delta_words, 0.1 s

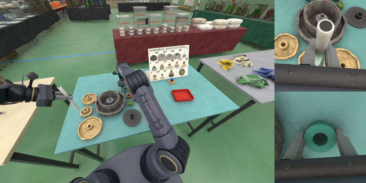R -110 590 581, 0 100 0, 38 0 92, 55. L -365 381 318, 62 64 45, 59 0 -81, 15. Base. Head -21 47. Camera 606, 0 73 68, 100 0 0

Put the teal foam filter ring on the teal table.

R down 1 near 1 tipaway 0 open 16 L right 0 close 13 B500500500
